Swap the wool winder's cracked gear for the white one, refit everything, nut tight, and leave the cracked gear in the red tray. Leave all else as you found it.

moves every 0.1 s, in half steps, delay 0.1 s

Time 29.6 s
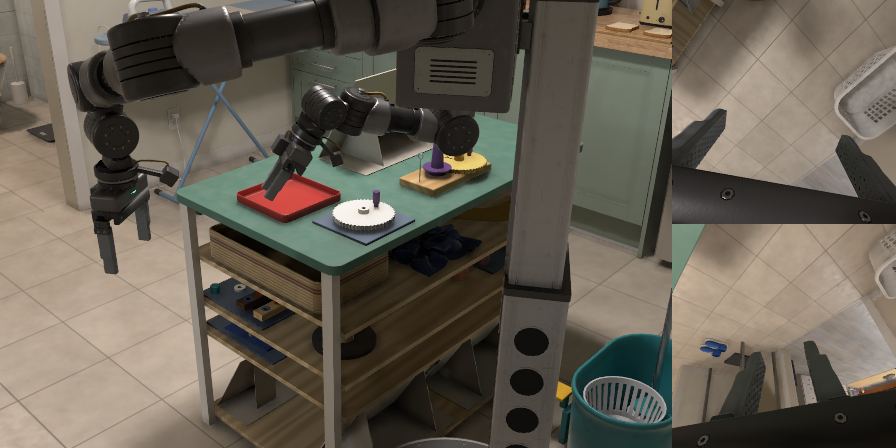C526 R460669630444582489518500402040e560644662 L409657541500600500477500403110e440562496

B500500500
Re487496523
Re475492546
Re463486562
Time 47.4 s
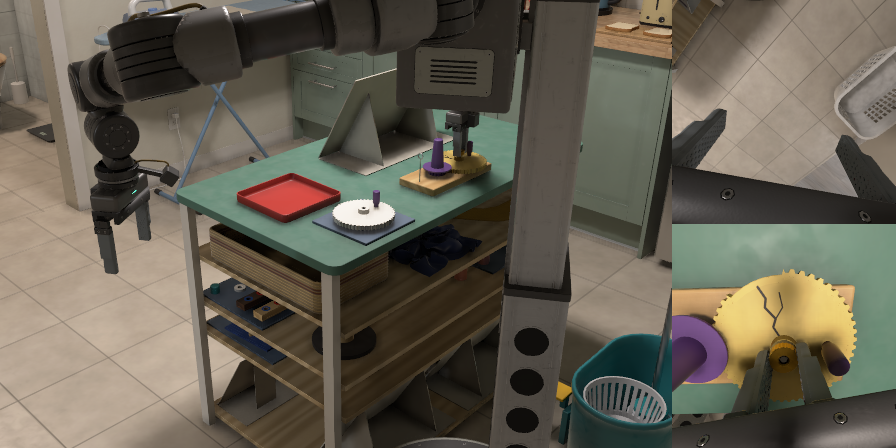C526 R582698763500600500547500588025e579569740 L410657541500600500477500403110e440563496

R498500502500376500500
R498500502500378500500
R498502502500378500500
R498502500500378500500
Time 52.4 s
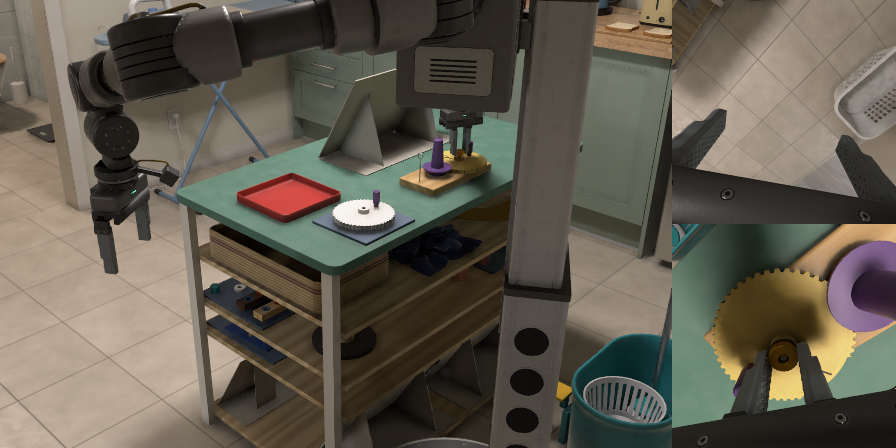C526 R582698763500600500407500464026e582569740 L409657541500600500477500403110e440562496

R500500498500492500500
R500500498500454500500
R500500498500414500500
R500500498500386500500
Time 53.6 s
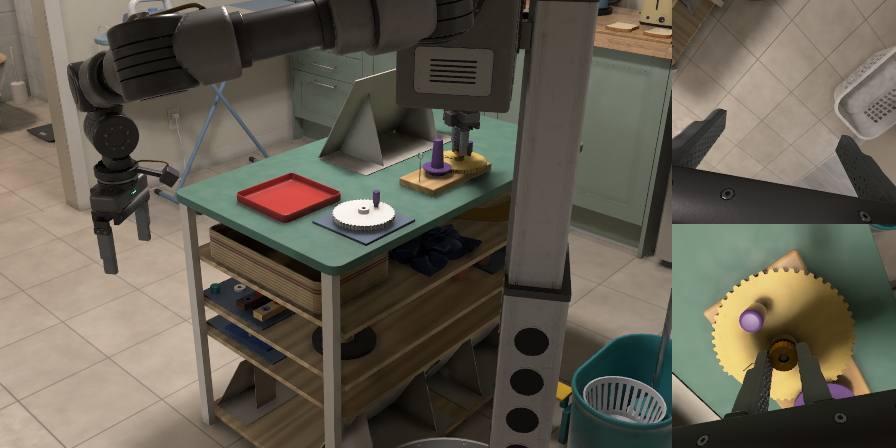C526 R581698762500600500553500415025e581568740 L409657541500600500477500403110e440562496

R502500504500378498500e490500503
R502500504500380498500
R500500504500378498500
R500500504500376498500
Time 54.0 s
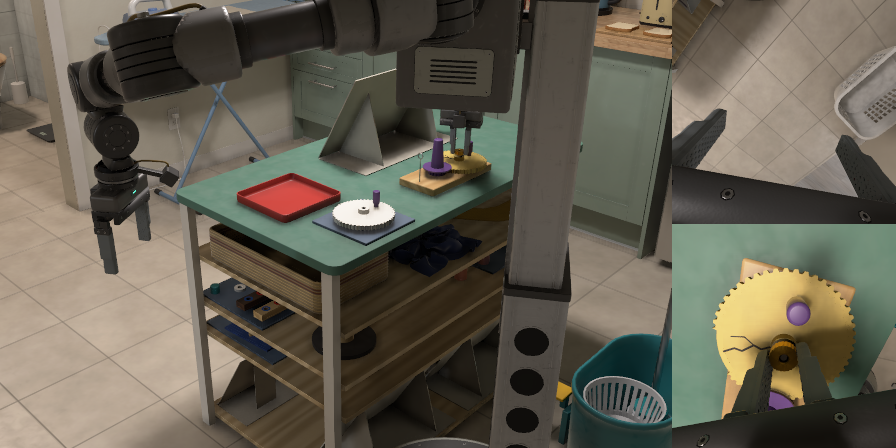C526 R582698762500600500598500478025e580568740 L409657541500600500477500403110e440562496

R500502504500378500500
R500502504502376500500
R500502504502378500500
R498502504502378500500
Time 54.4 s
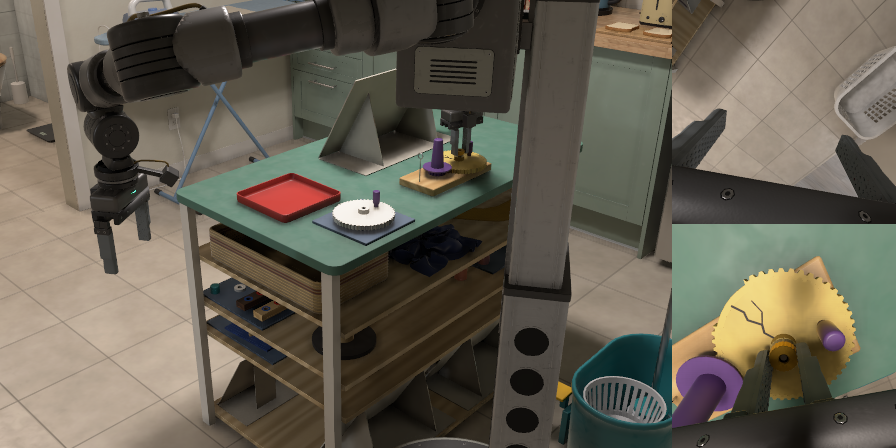C526 R582698762500600500583500556025e580568740 L409657541500600500477500403110e440562496

R498502504500378500500
R498502502500378500500
R498502502500378500500
R496502502500378500500
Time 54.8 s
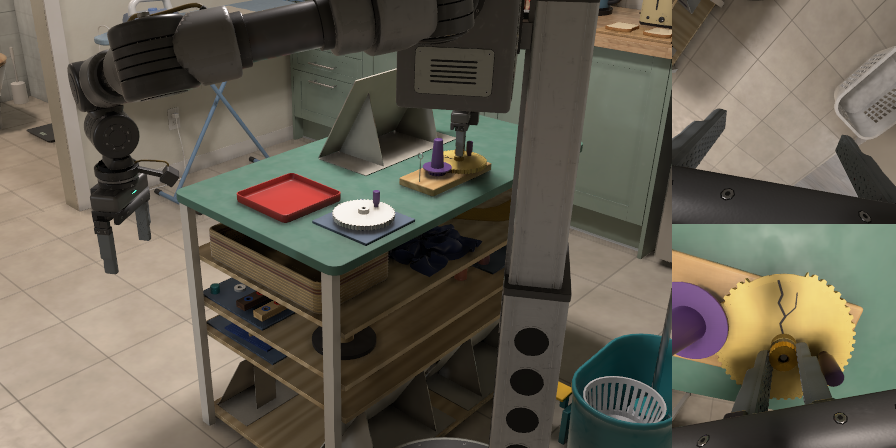C526 R582698763500600500518500598025e579568740 L410657541500600500477500403110e440562496

R496502502500376500500
R496502500500378502500
R496502500500384502500
R498502500500422500500
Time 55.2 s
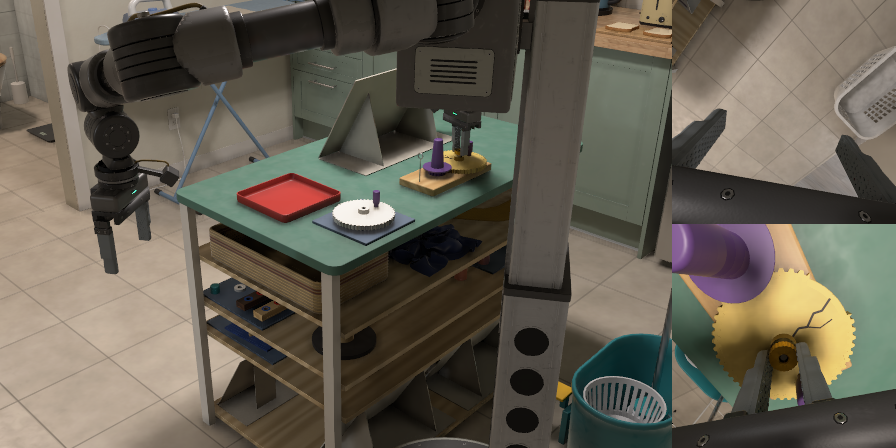C526 R582698763500600500442500582025e579568740 L410657541500600500477500403110e440562496

R498502500500464500500
hold
hold
R498502498500500500515
hold
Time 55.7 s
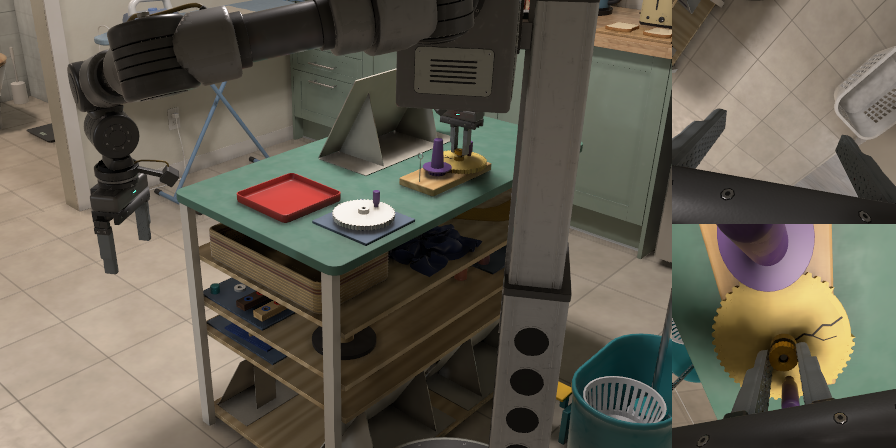C526 R582698763500600500424500565025e579568740 L409657541500600500477500403110e440562496

hold
hold
R500500500500508500500
R500500500500544500500
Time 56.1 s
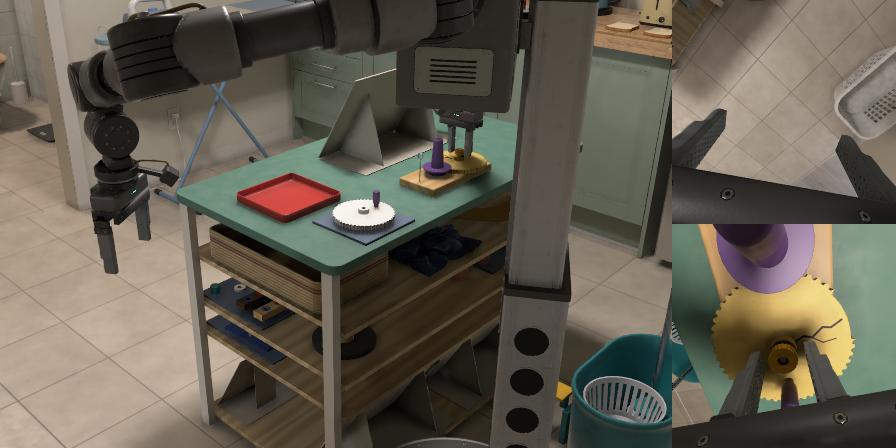C526 R582698763500600500424500565040e579568740 L409657541500600500477500403110e440562496

R500500500500586500500
R502500500500614500500
R500498500500622500500
R502498500500624500500e498496500
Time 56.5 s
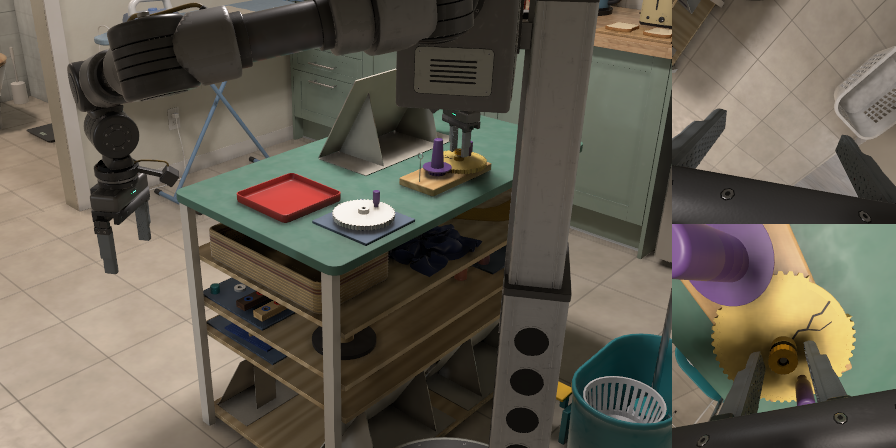C526 R582698763500600500460500591040e579569740 L409657541500600500477500403110e440562496

R500498500502624500500
R498500500502622500500
R500500500500622500500
R502500500500622500500
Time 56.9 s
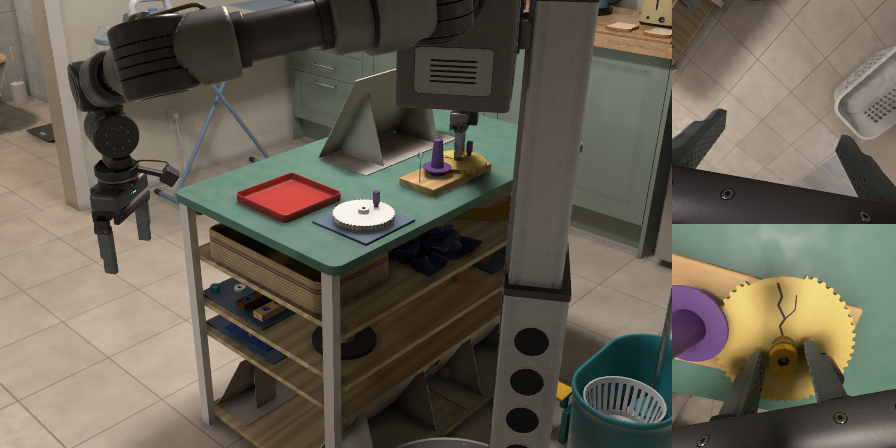C526 R582698763500600500538500592040e579568740 L409657541500600500477500403110e440562496

R500500500500624500500
R500500500502624500500
R500500500500622500500
R500500500500622500500
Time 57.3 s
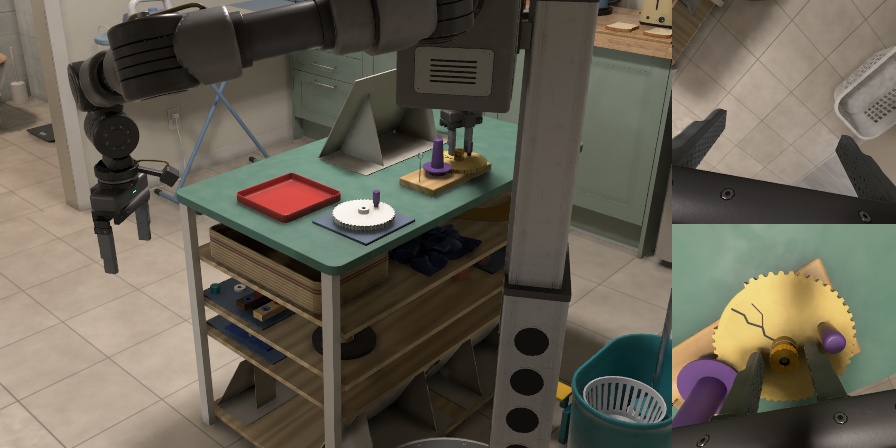C526 R582698763500600500593500537040e580569740 L409657541500600500477500403110e440562496

R500500500500622500500
R500500500502622500500
R500500500500622500500
R500498498500624500500
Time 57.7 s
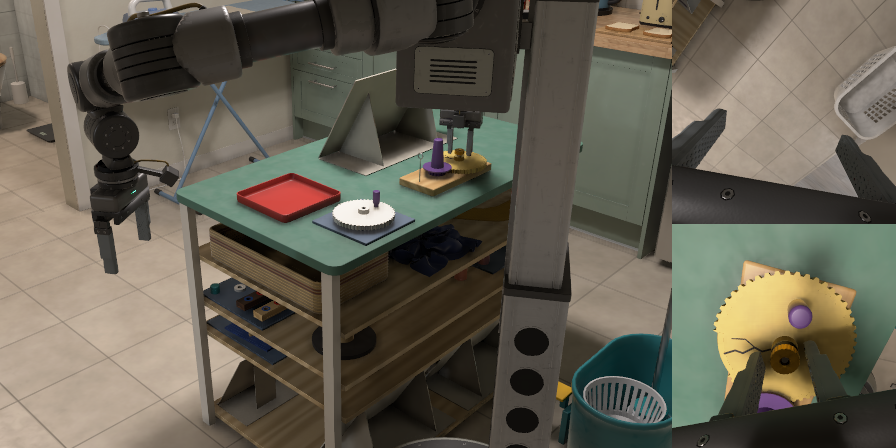C526 R582698763500600500591500460040e580569740 L409657541500600500477500403110e440562496

R500498498500622500500
R502500500500622500500
R500500500500622500500
R500500500500622500500
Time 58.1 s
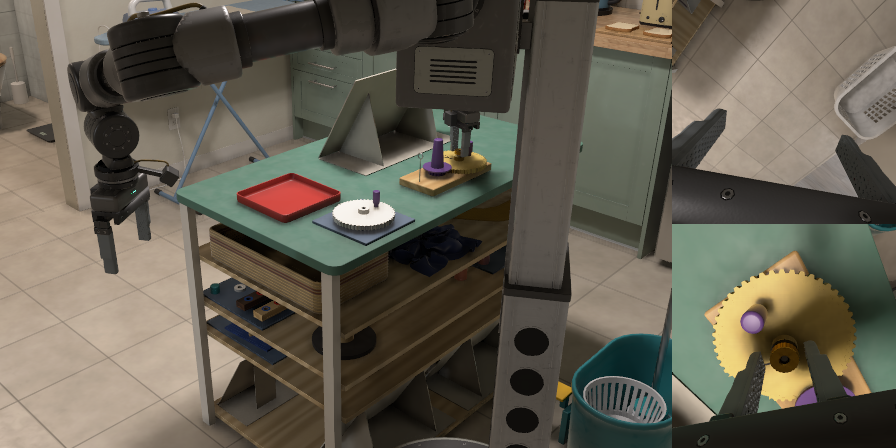C526 R582698763500600500535500406040e581569740 L409657541500600500477500403110e440562496

R500500500500622500500
R500500500500622500500
R500500500500624500500e496498500
R500500500500622500500
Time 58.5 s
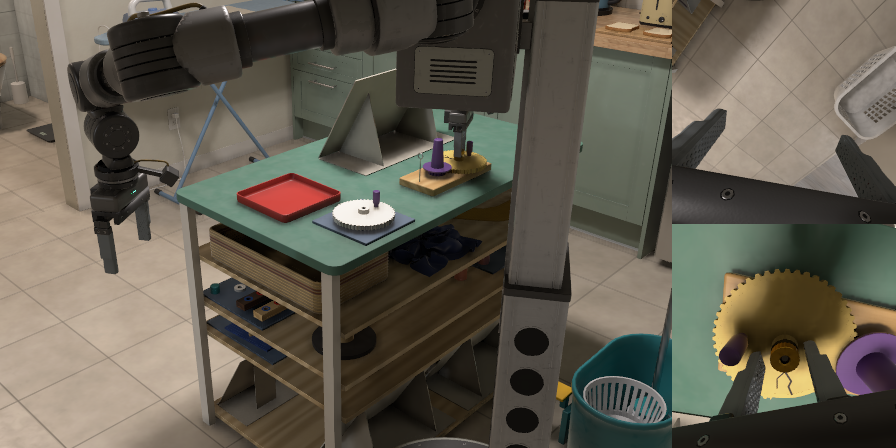C526 R582698763500600500456500410040e582569740 L409657541500600500477500403110e440562496

R498500500500614500500
R502500500500578500500
R502500500500536500500
hold
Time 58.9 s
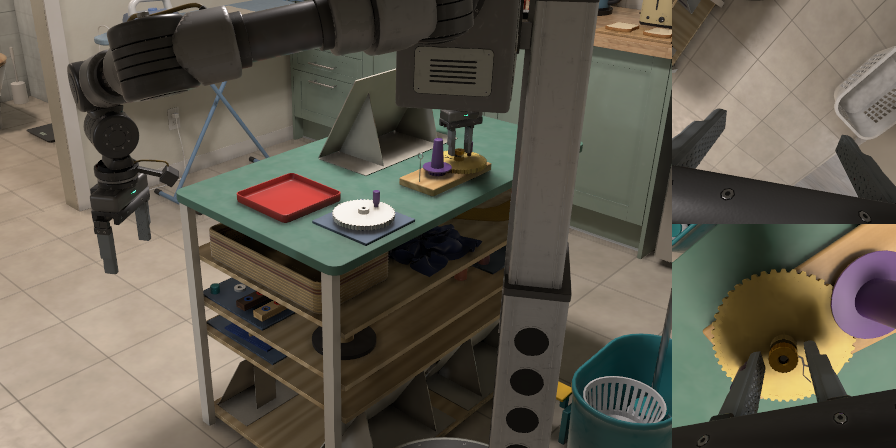C526 R582698763500600500408500460040e581569740 L409657541500600500477500403110e440562496

hold
hold
R500498498500500500460
hold
hold
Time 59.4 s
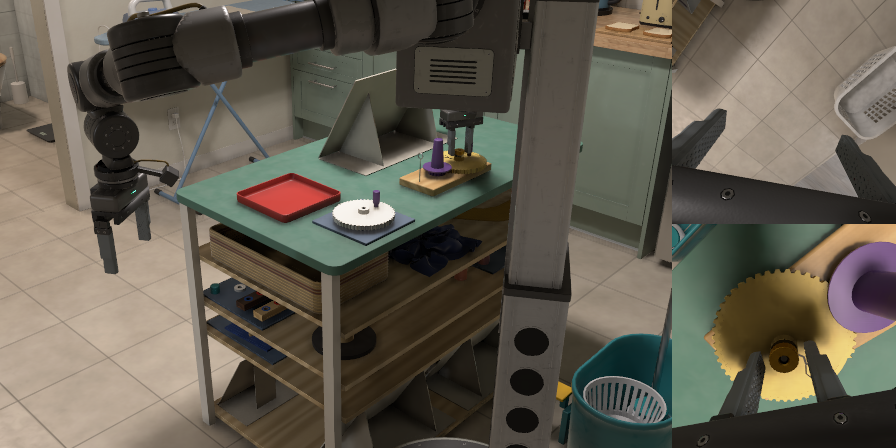C526 R582698763500600500407500464039e581569740 L409657541500600500477500403110e440562496

R500500500
hold
hold
R500500500500476500500
R500500500500434500500
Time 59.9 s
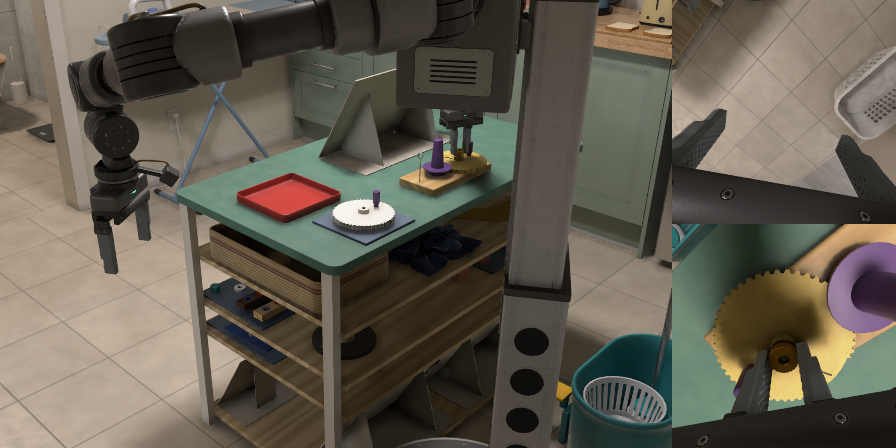C526 R582698763500600500407500464026e581569740 L409657541500600500477500403110e440562496

R500500500500396500500
R500500500500380500500
R500500500500378500500
R500500500500378500500
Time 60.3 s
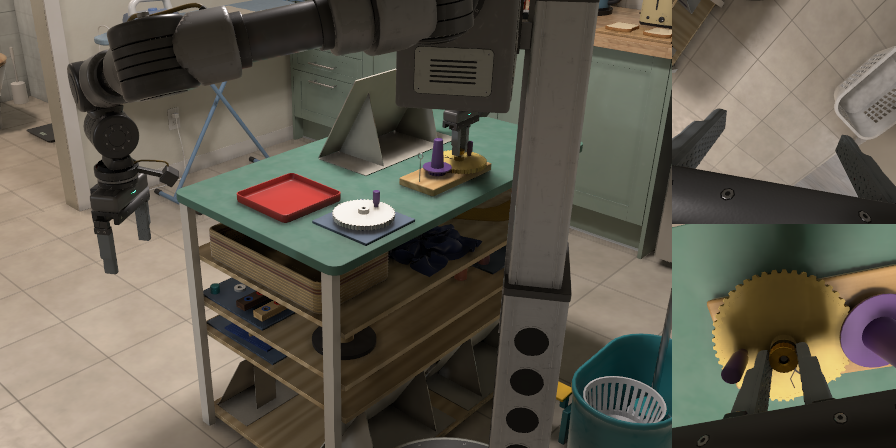C526 R582698763500600500440500420026e581569740 L409657541500600500477500403110e440562496

R500500500500378500500
R500500502500378500500
R500500502500378500500
R500500502500378500500
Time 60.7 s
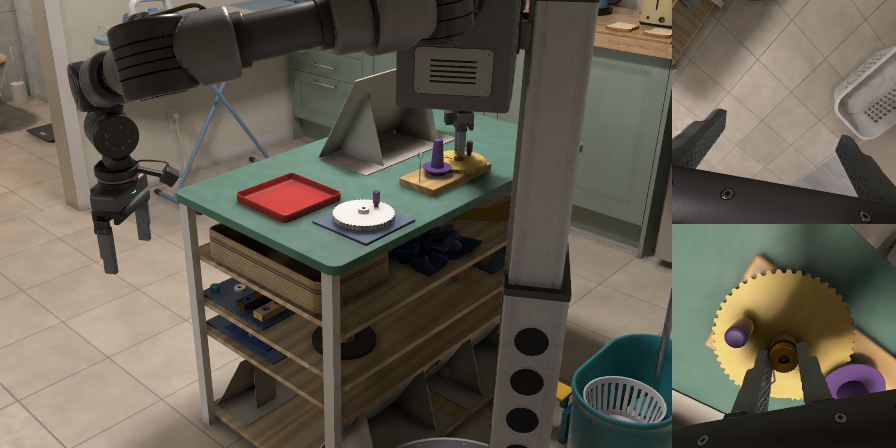C526 R582698763500600500515500401026e581568740 L409657541500600500477500403110e440562496

R500500502500376500500
R500502502500376500500
R500502502500376500500
R500502502500378500500
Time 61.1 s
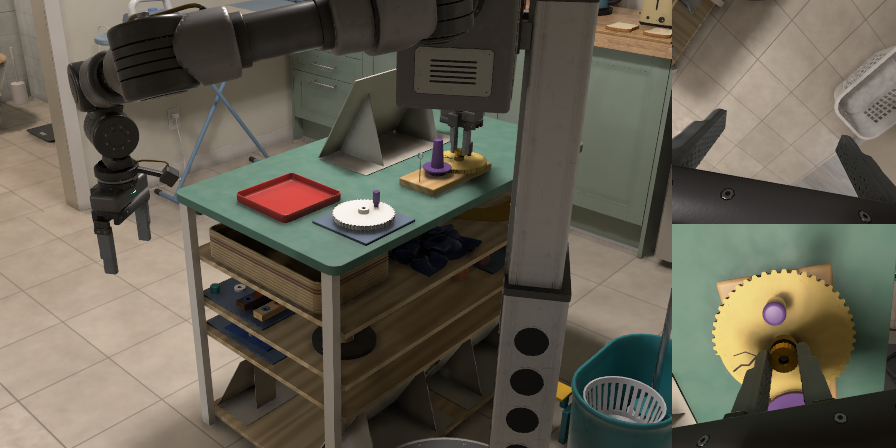C526 R582698763500600500582500443026e581568740 L409657541500600500477500403110e440562496

R500502502500378500500
R500502502500378500500
R500502502500378500500
R500502502500378500500
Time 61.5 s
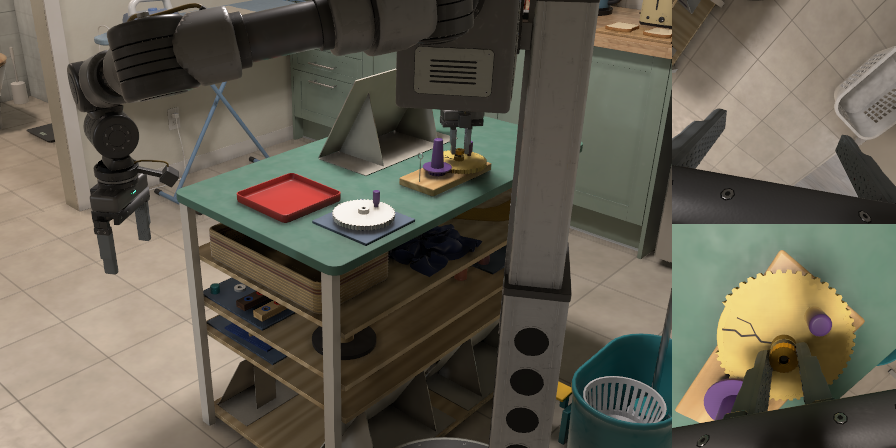C526 R582698763500600500598500518026e580568740 L409657541500600500477500403110e440562496

R500502502500378500500e488502503
R498502502500378500500
R498502502500376500500
R498502502500378500500
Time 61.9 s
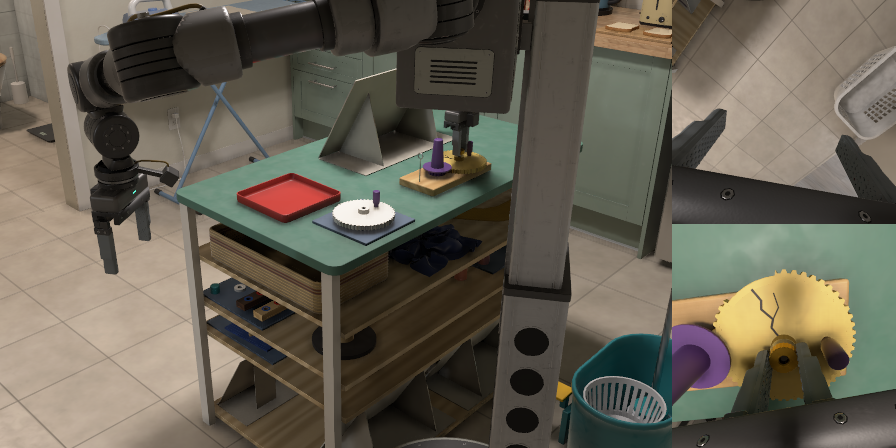C526 R582698763500600500555500584026e579568740 L409657541500600500477500403110e440563496

R498502502500378500500
R498502502500378500500
R498502502500376500500
R498502500500376500500
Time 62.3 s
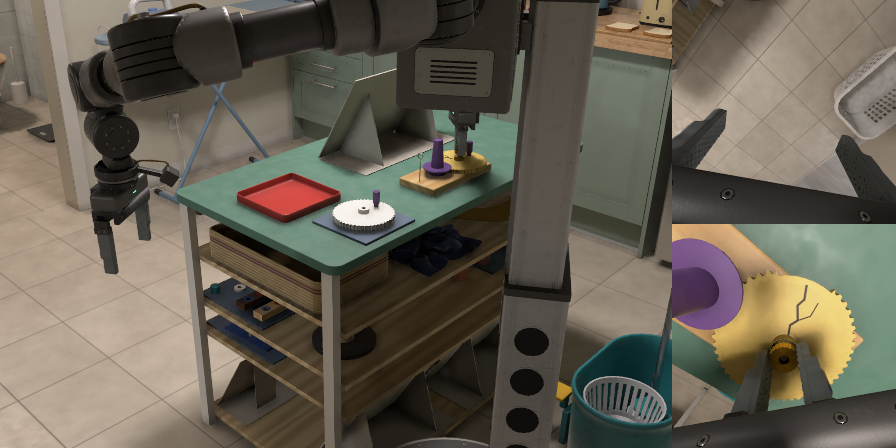C526 R582698763500600500479500598026e578568741 L409657541500600500477500403110e440563496

R498502500500402500500
R498502500500444500500
hold
hold
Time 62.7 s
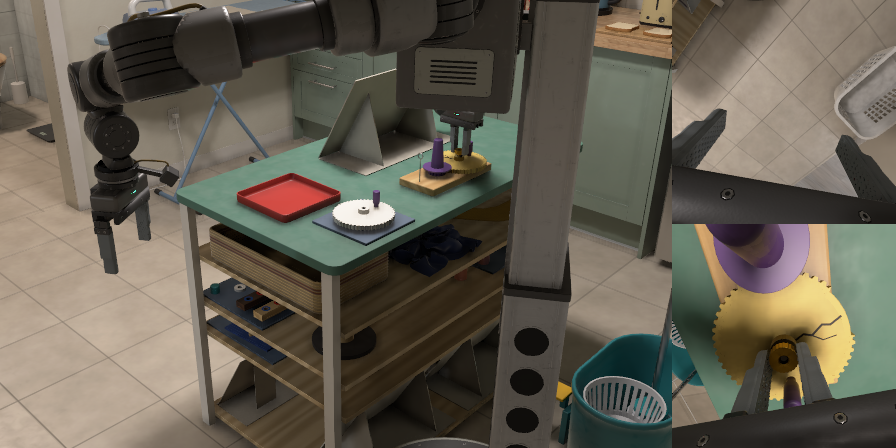C526 R582698763500600500425500566026e578568741 L409657541500600500477500403110e440563496

hold
R498502500500500500514
hold
hold
hold
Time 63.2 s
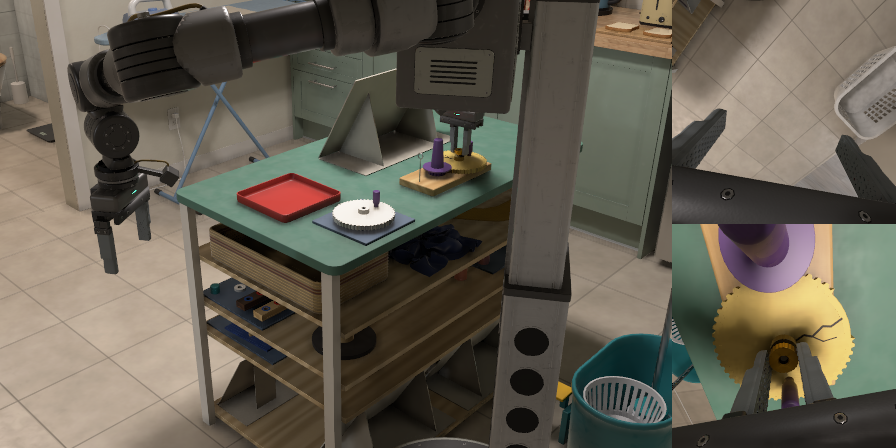C526 R582698763500600500424500565034e578568741 L410657541500600500477500403110e440563496

hold
R502500500
R502500500500524500500
R502500500500566500500
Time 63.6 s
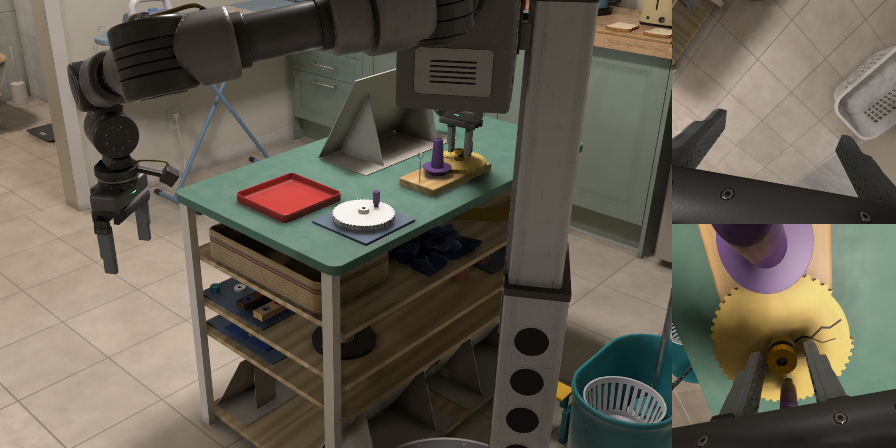C526 R582698763500600500424500565040e578568741 L409657541500600500477500403110e440563496

R500500500500602500500
R500500500500616500500
R500500500500618500500
R500498500500618500500
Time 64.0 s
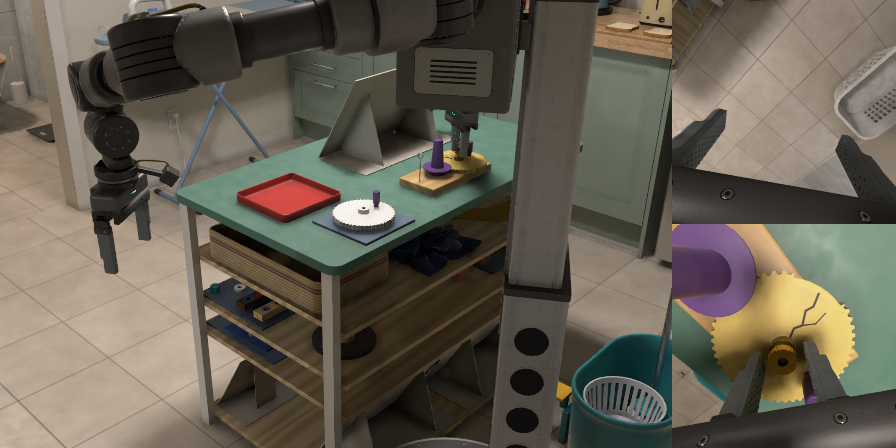C526 R582698763500600500478500597040e579569741 L409657541500600500477500403110e440563496

R500498500500618500500
R500500500502618500500
R500500498500618500500
R502500498500620500500
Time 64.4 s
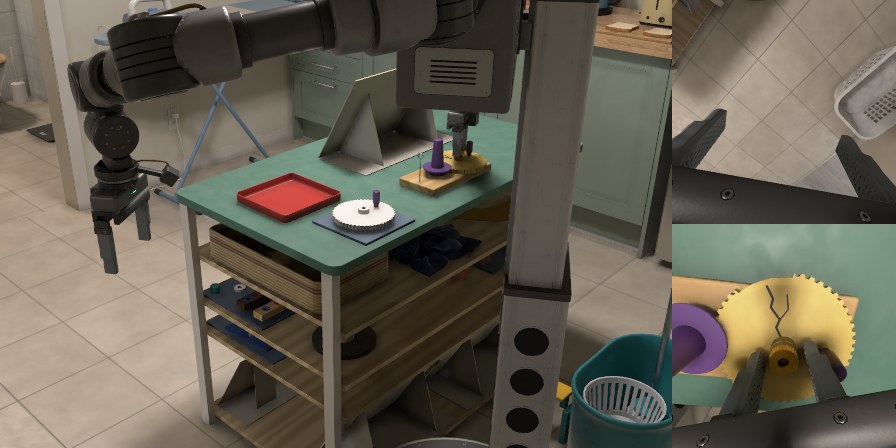C526 R582698763500600500552500586040e579569740 L409657541500600500477500403110e440563496

R500498500500620500500
R500500500500618500500
R500500500500618500500
R500500500500618500500
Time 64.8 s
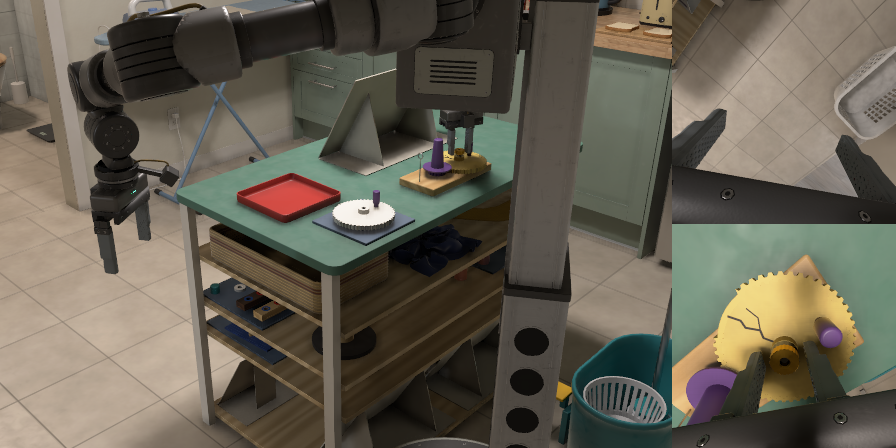C526 R582698763500600500597500525040e580568740 L409657541500600500477500403110e440563496

R500500500500620500500
R500500500500620500500
R502500500500620500500
R500500500500620500500
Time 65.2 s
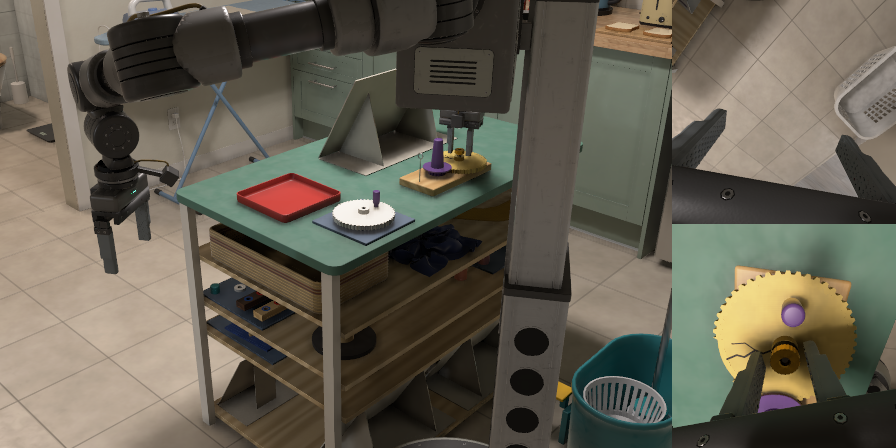C526 R582698763500600500586500449040e581569740 L409657541500600500477500403110e440563496

R500500500500620500500
R500500498500620500500
R500498498500618500500e498496500
R500498500500618500500
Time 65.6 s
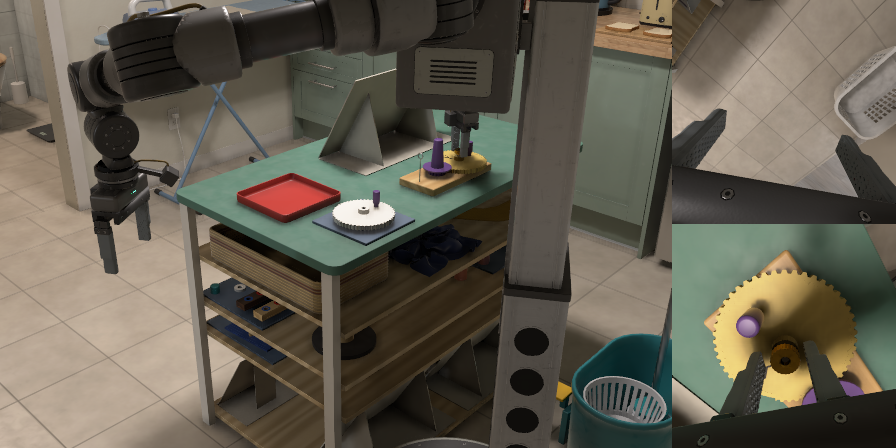C526 R582698763500600500525500403040e581569740 L409657541500600500477500403110e440563496

R498498502500618500500
R502500500500618500500
R500500498500618500500
R500500498500618500500
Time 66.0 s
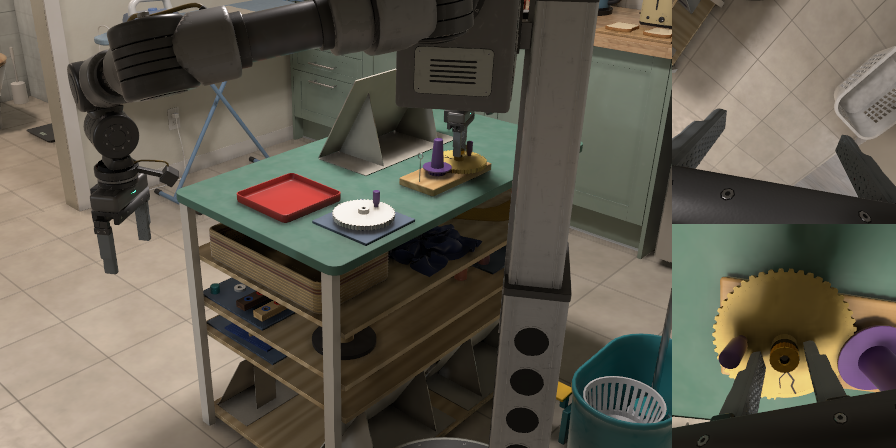C526 R582698763500600500450500413040e581569740 L409657541500600500477500403110e440562496

R500500500500604502500
R500498500500580500500
R500496500500548500500
R500496500500522500500
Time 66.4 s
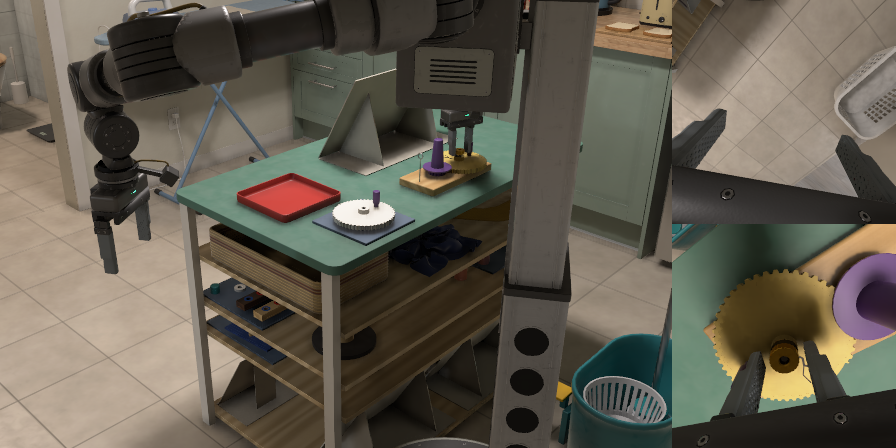C526 R582698763500600500409500458040e582569740 L409657541500600500477500403110e440562496

hold
hold
R500500500500500500460
hold
hold
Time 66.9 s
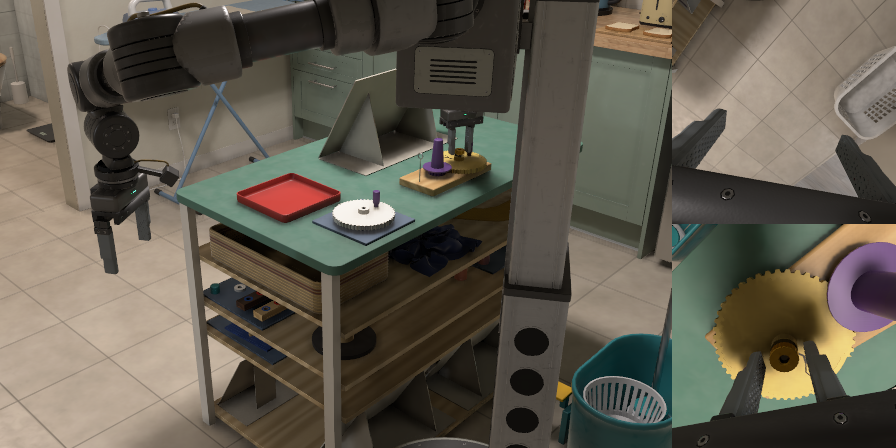C526 R582697763500600500407500464040e582568740 L409657541500600500477500403110e440562496

hold
hold
hold
R500500500500492500500
R500500500500456500500
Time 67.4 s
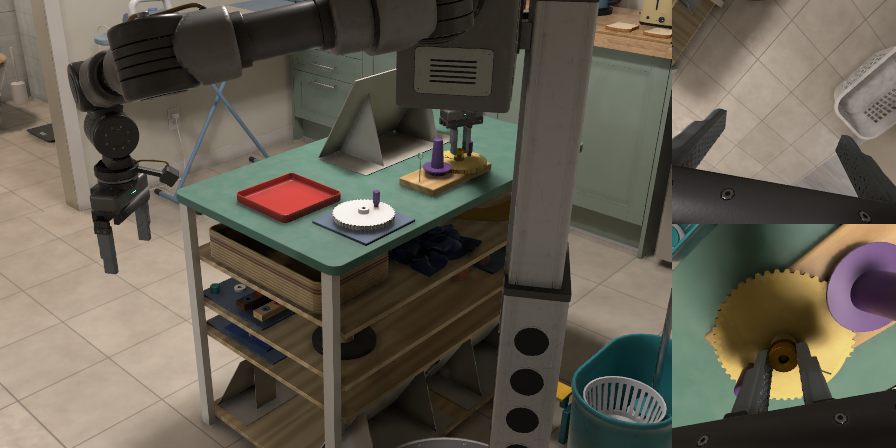C526 R582698763500600500407500464025e582568740 L409657541500600500477500403110e440562496

R500500500500416500500
R500500500500388500500
R500500500500382500500
R500500500500382500500
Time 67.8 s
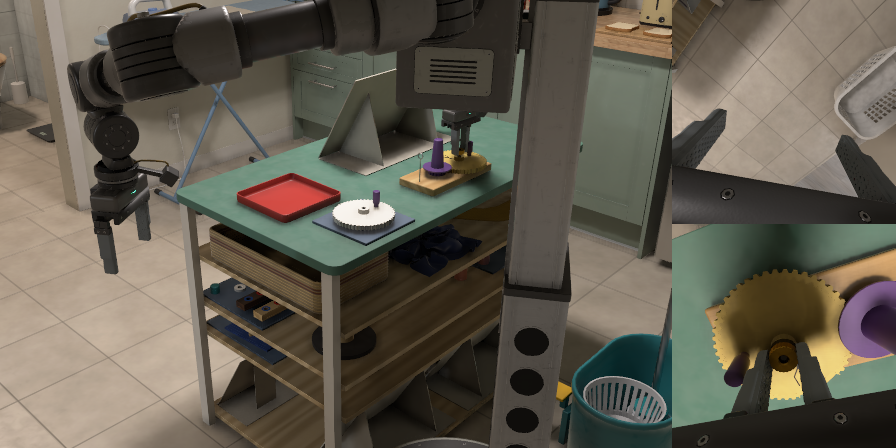C526 R582697763500600500431500427025e582568740 L409657541500600500477500403110e440562496

R500500500500382500500
R500500500500382500500
R500500500500380500500
R502500502500380500500
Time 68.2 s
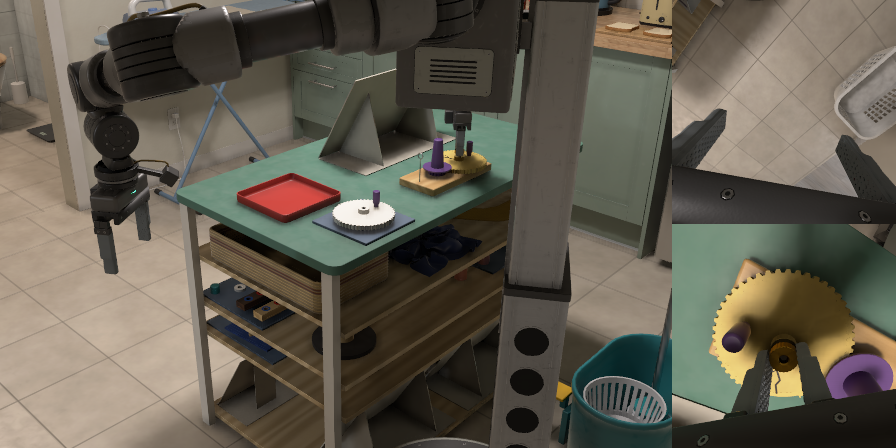C526 R582697763500600500502500400025e582568740 L409657541500600500477500403110e440562496

R502500502500382500500
R500500502500382500500
R500500502500380500500e490500503
R500500502500380500500
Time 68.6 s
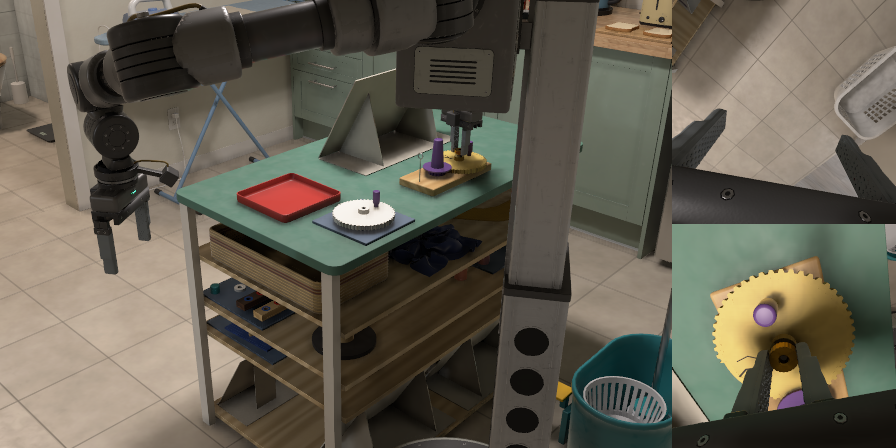C526 R582697763500600500571500430025e581568740 L409657541500600500477500403110e440562496

R500500502500380500500
R500500502500382500500
R500500502500382500500
R500500502502382500500
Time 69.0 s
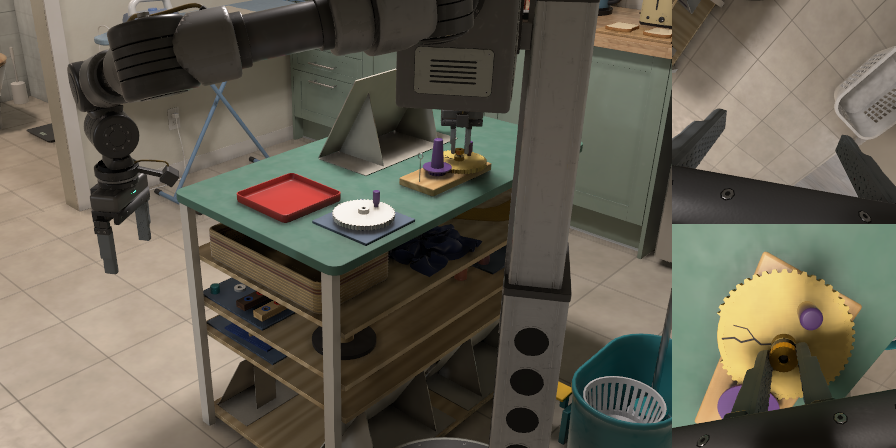C526 R582697762500600500600500501025e580568740 L409657541500600500477500403110e440562496

R500500502502380500500
R500500502500380500500
R498500502500380500500
R498500502500382500500
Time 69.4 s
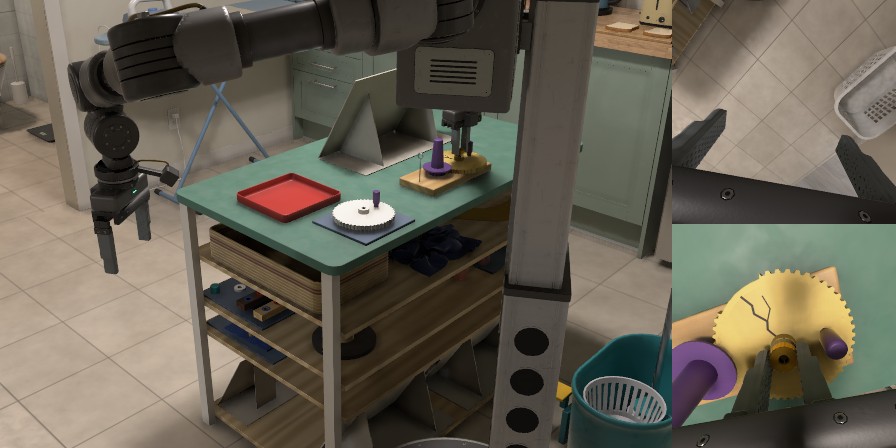C526 R582697763500600500571500571025e580568740 L409657541500600500477500403110e440562496

R498500502500382500500
R498500502500382500500
R498500502500380500500
R498500502500380500500
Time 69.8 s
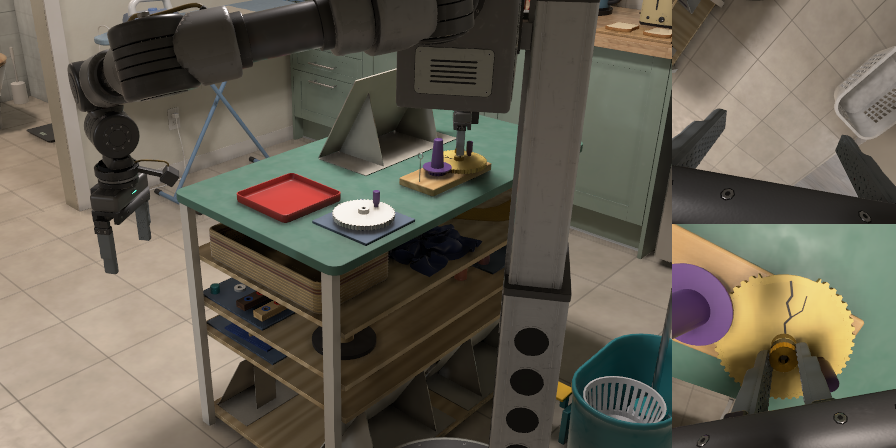C526 R582697763500600500502500600025e579568740 L410657541500600500477500403110e440562496

R498500500500386500500
R498498500500408500500
R498494500500436502500
R500494500500466502500
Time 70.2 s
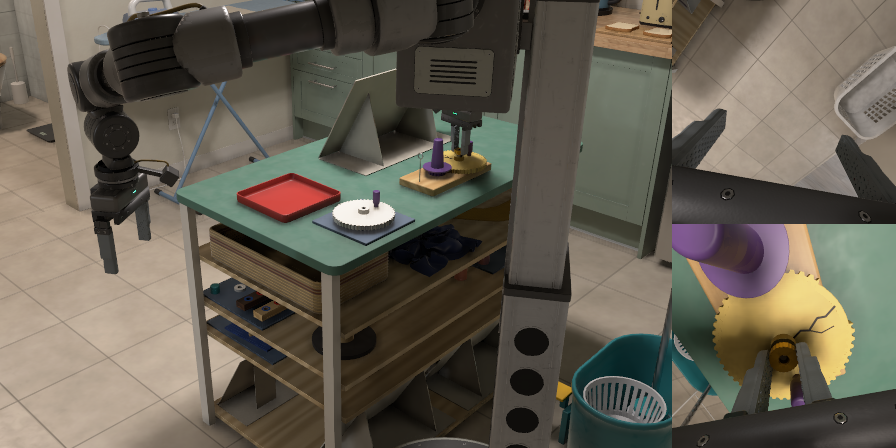C526 R582697763500600500434500575025e579568741 L409657541500600500477500403110e440562496

hold
hold
hold
R500480500
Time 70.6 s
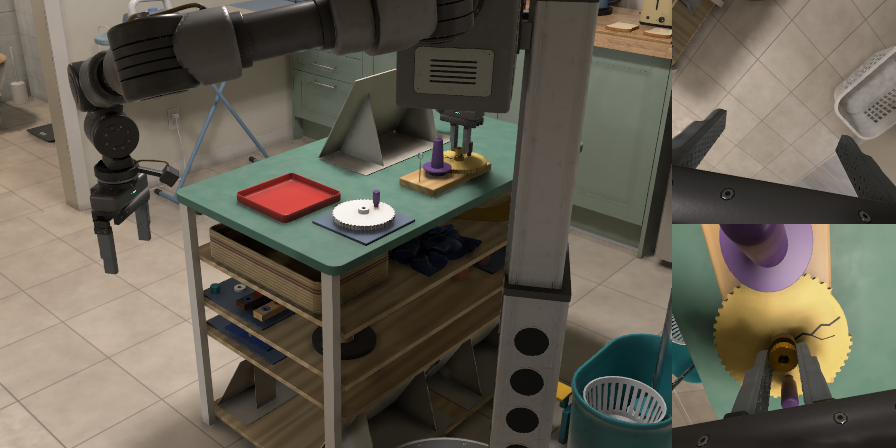C526 R582697763500600500424500565025e579567741 L409657541500600500477500403110e440562496

R500460498
R498442498500502500500
R497436490
R491438482500504500500
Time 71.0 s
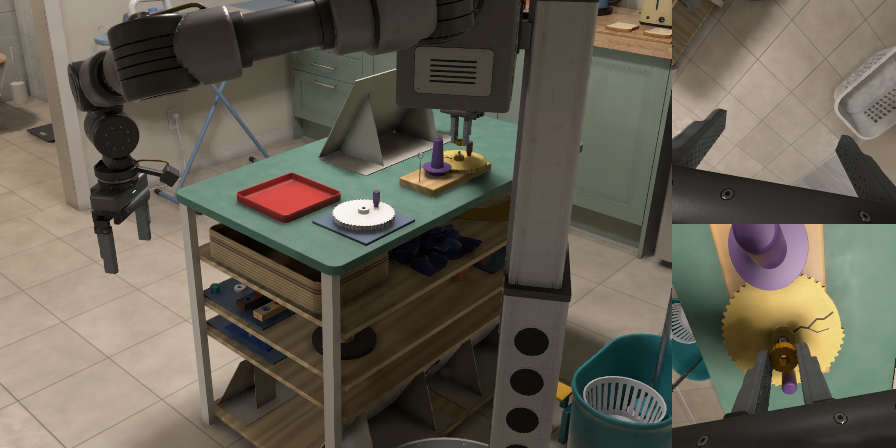C526 R582689763500600500424500565025e581561741 L409657541500600500477500403110e440562496

R484444471
R476456457500504500500e522452497
R469464444500504500500e522460495
R462472428498506500500
